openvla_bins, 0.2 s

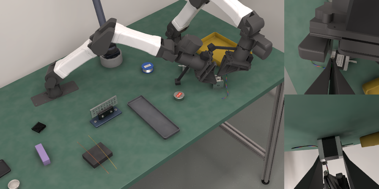R 288 -63 1748, 88 30 37, -8 -68 73, 40. L 308 -83 1709, -29 77 57, -5 -61 79, 4. Camera 1190, -8 -74 -67

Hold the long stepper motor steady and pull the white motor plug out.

128 128 128 128 128 128 101 129 126 125 126 129 126 0
